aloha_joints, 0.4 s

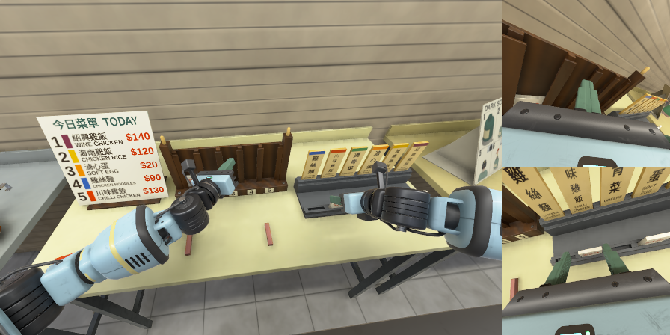R joints 86 73 -88 127 -151 57 73, 491 -329 893, 67 1 -74, 1 -100 0, 60. L joints 68 26 -69 102 -23 -40 -86, 611 5 964, 88 -46 -10, -40 -85 34, 0. Torso joints 446. Base. Head -7 44. Camera 172 -10 1363, 71 -8 -69, -11 -99 0
[1.180, 0.452, -1.200, 1.775, -0.394, -0.704, -1.504, 0.00, 1.509, 1.276, -1.543, 2.220, -2.639, 1.001, 1.274, 0.54, 0.446, 0.000, 0.000, 0.000, -0.114, 0.768]

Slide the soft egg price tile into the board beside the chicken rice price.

[1.179, 0.452, -1.200, 1.774, -0.396, -0.703, -1.503, 0.00, 1.500, 1.292, -1.543, 2.214, -2.641, 0.981, 1.268, 0.54, 0.446, 0.000, 0.000, 0.000, -0.114, 0.768]
